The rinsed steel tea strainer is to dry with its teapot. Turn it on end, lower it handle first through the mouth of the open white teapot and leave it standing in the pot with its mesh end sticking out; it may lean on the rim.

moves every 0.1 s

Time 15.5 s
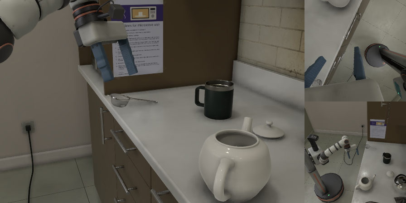C518 R478546424531592477457492410096e435517380

R499500500500500500492
R501500503501499500500
R504501508504498500500
R510504515508495500500
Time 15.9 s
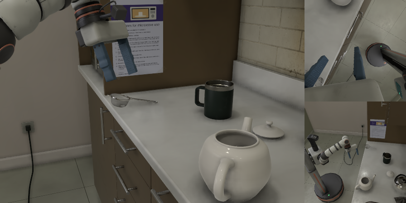C518 R479546425531593480458495409088e435517380

R516506523511493499500
R519507529514491499500
R521507531516490500500
R521507532517490500500
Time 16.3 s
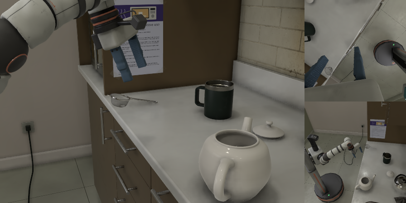C518 R488550438532595506471516405088e440520381

R521507532517490499500
R520506532517490498500
R519507531517490499500
R519506531517490499500
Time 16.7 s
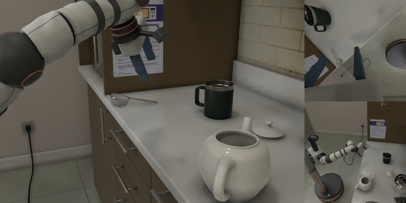C518 R497553452530589534486539409088e446526382

R519506531517490499500
R518506530517490498500
R516507529517490498500
R515507528518491498500
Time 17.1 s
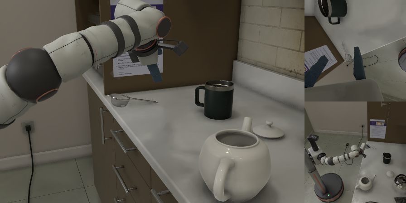C518 R505556465524577559499561421088e451532383

R513507527518491498500
R512507526518491498500
R510508525518492498500
R508509524518492497500
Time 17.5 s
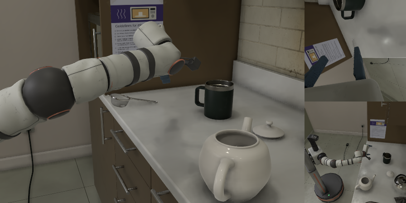C518 R510559475518561577509577437088e457540384

R506509522518493497500
R503509520518494497500
R500510519518494496500
R496512517519496495500
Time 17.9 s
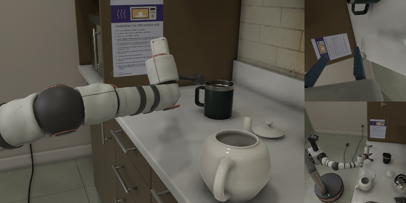C518 R512564485511534593519591464088e460548384

R491513514518498495500
R486513511516500496500
R481513509514502496500
R481511506510504496500
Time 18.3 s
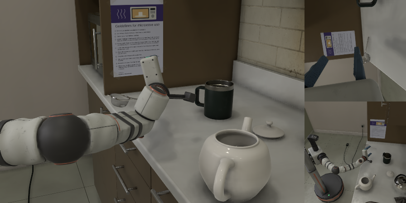C518 R507570489512513598524596484088e462559379

R488508502506507497500
R487509503503505498500
R481509507501502498500
R479506512499502497500e493562514
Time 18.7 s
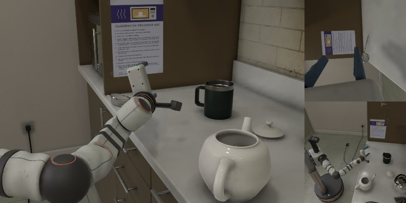C518 R500574491521507598527596488088e462577375

R478504517497504497500e487573532
R472505525492503498500e482560551
R479504523488505500500
R481503521485503501500
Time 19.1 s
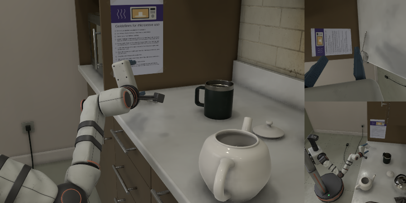C518 R491575500526519595528592474088e455604395

R482502519483502501500
R483501517482501501500
R483501515481500502500
R484501512480500502500
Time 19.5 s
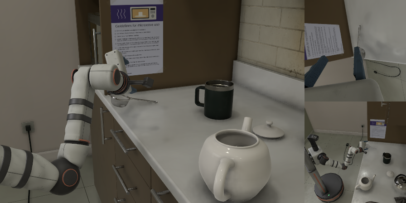C518 R484576508526545585526582449088e445606425

R484501510481500502500
R484501509481500501500
R484501508481500501500
R483500507481500502500
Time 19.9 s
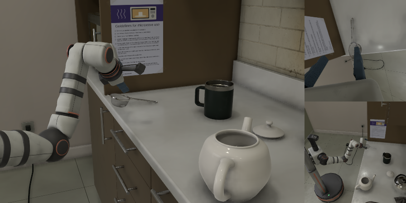C518 R478577512525566571525567430088e435594443

R483500505481500502500
R484501505482500501500
R484502504483500501500
R487501502487500501500
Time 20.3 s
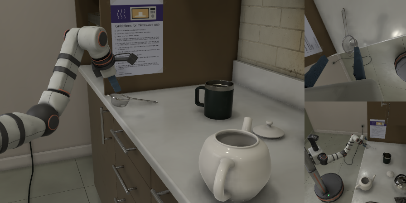C518 R471578514523585548524543413088e427580452

R491500501491500500500
R495500500
R497500500499500500500
hold
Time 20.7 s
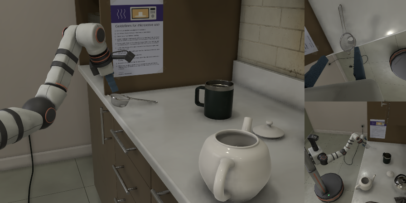C518 R469578514523588542523537410088e425576454

R499499500
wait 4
R498499499
hold
R498499499
hold
hold
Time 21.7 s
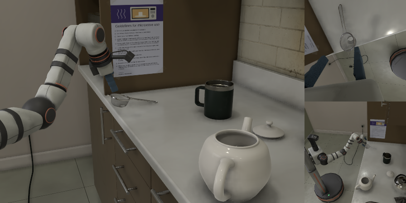C518 R469578514523588542523537410088e425576454

R500501501499500500500
R501504502497500501500
R503509504494500502500
R504514506492501502500
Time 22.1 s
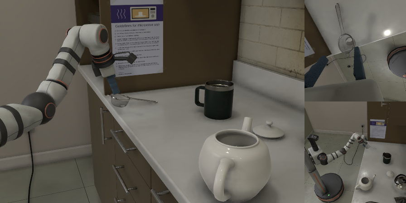C518 R470580516521590538523533408088e425572454

R505519508493501502500
R505522508495501502500
R505522507497500501500
R503519507
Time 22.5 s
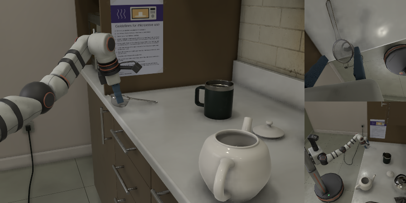C518 R473591519519594529521525405088e425565454

R501514506
R500510505
R500505502
hold
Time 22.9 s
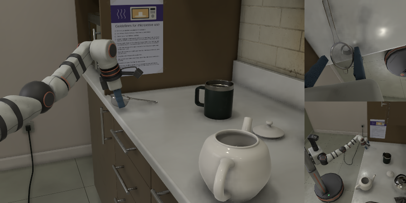C518 R473595521519594529521525406088e425565454

hold
hold
R499499500500500500460
R499499500500500500460
R498499499500500499460
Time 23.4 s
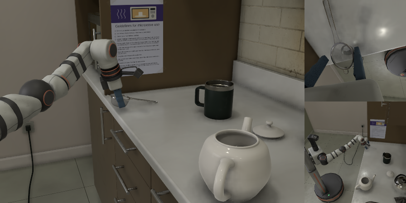C518 R473595521519594529521525406080e425564453

R498500499500500499460
R499500499500500500490
R499500499500500500490
R499500499500500500490
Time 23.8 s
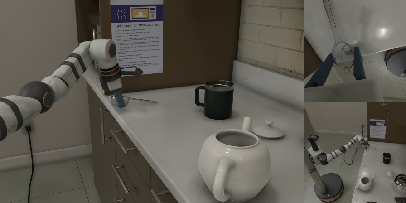C518 R473595521519594529521525406063e425565454

hold
hold
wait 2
R499492500502502500500
R500483500504504499500
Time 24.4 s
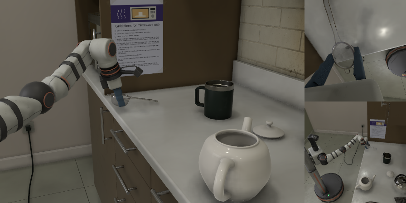C518 R474593521520593531519527406063e425565454

R502473498508508498500
R505468496511511498500
R509469493512513498500
R512473491513513497500
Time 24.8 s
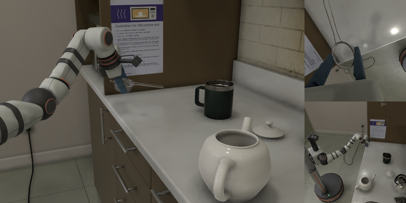C518 R477580519529586542504543410063e426569453

R513476490513513497500
R514479489513514497500
R514480488513514497500
R514481487513513497500
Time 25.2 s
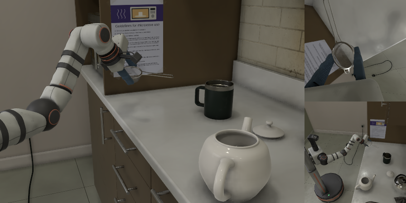C518 R483572515540576550491558419063e428576452

R514482486513513497500
R514483485514514497500
R514484485514514497500
R514484484513513497500
